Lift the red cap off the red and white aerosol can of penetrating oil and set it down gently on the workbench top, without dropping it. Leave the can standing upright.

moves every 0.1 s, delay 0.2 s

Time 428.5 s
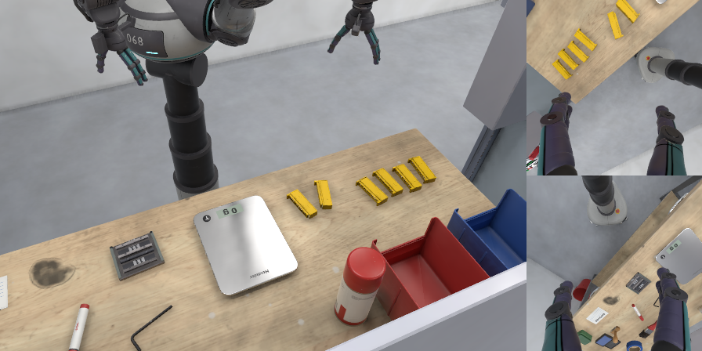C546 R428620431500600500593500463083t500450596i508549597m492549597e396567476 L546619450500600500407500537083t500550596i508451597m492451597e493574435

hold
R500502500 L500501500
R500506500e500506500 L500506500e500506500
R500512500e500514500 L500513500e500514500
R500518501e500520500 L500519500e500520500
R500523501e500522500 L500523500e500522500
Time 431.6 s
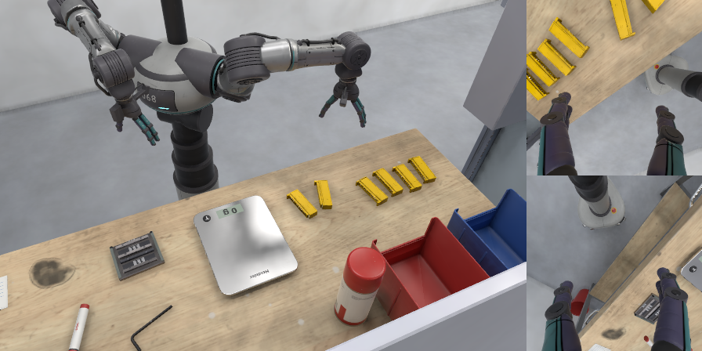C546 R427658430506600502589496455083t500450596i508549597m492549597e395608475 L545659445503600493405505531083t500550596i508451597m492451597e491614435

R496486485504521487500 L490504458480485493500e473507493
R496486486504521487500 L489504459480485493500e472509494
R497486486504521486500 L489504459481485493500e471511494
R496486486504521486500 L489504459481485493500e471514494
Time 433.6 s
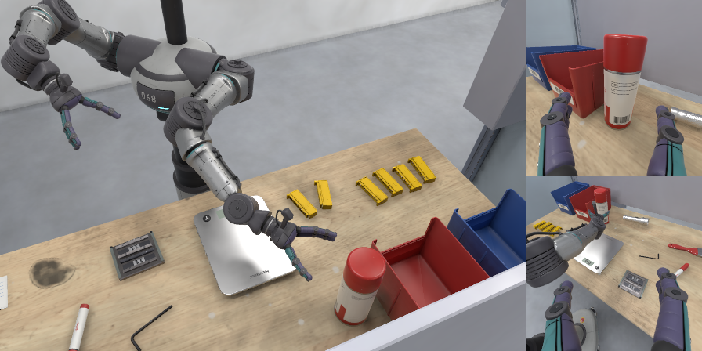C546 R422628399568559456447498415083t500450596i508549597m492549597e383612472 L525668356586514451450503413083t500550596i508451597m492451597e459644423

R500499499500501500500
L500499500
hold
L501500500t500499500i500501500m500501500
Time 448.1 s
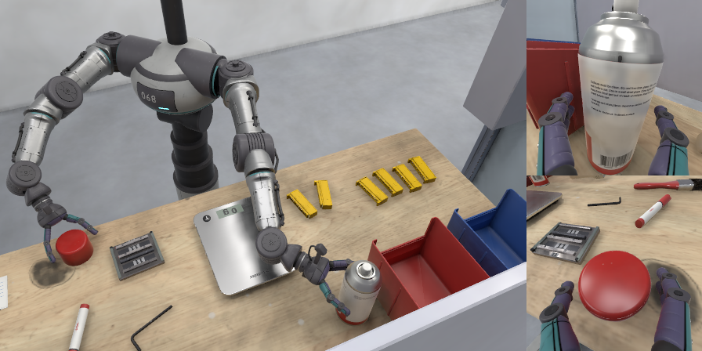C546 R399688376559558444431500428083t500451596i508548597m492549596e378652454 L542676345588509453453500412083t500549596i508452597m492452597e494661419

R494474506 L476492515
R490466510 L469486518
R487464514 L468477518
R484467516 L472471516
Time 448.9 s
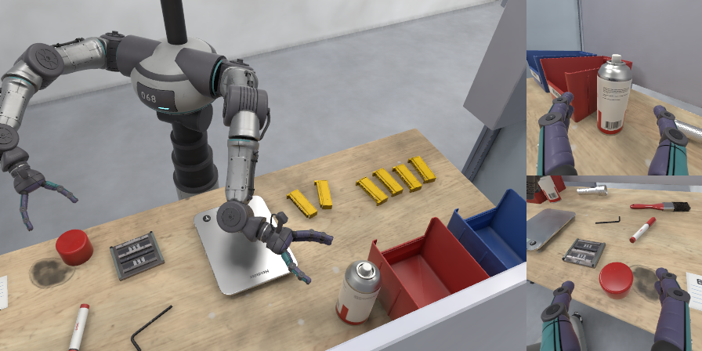C546 R392669382559558443431500428083t500452596i508548597m492547597e370635462 L524666354588509453452500412083t500548596i508453597m492452597e490633422

L500499500
hold
L500500500
hold
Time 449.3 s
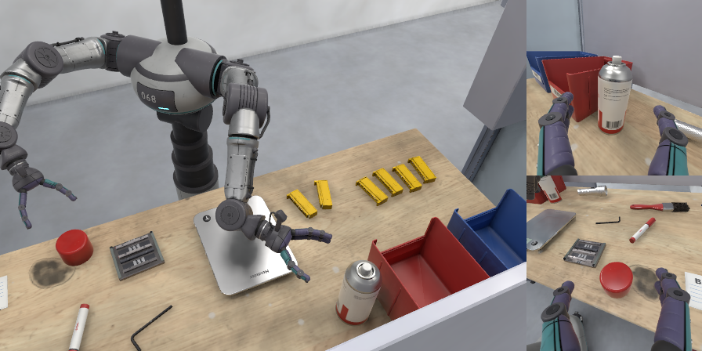C546 R392668383559558444431500428083t500452596i508548597m492547597e370634462 L524665355588509453453500412083t500548596i508453597m492452597e490632423

hold
hold
hold
hold
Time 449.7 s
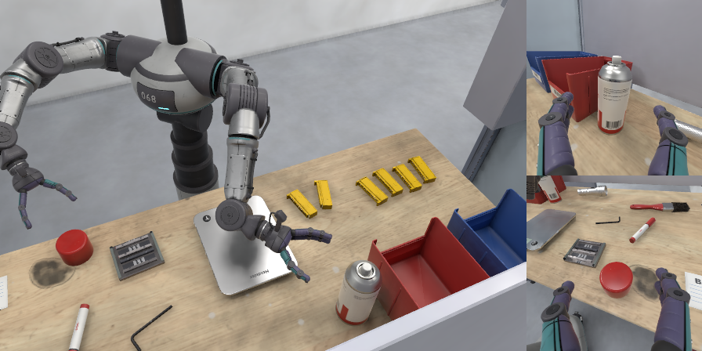C546 R392668383559558444431500428083t500452596i508548597m492547597e370634462 L523665355588509453453500412083t500548596i508453597m492452597e490632423

hold
hold
hold
hold
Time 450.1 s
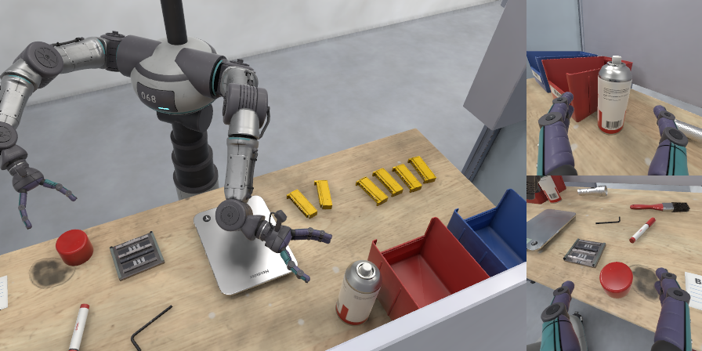C546 R392668383559558444431500428083t500452596i508548597m492547597e370634462 L523665355588509453453500412083t500548596i508453597m492452597e490632422

done
